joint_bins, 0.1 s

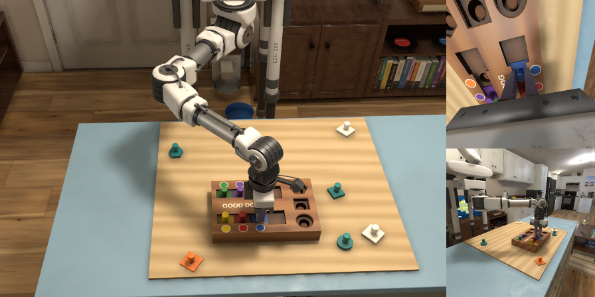R joints 37 94 -90 82 94 -91 -45, 826 45 72, 0 0 -100, 100 1 0, 17. Torso joints 603. Base. Camera 1606 -74 1093, -71 2 -71, 3 100 0

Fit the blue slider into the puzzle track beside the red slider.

128 128 128 128 128 128 128 61 128 128 128 128
